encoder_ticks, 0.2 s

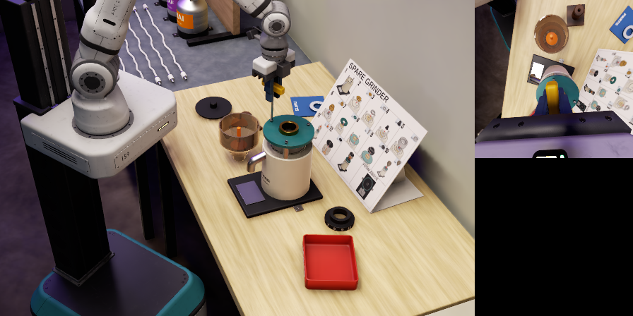R joints -36 18 116 -1 46 -132, 429 267 299, 1 0 -100, 20 98 0, 16. Torso joints 574. Base. Camera 1201 -1017 1343, -43 63 -64, 82 57 0
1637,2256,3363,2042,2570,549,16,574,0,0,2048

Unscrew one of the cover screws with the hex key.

1639,2257,3364,2048,2567,235,0,574,0,0,2048
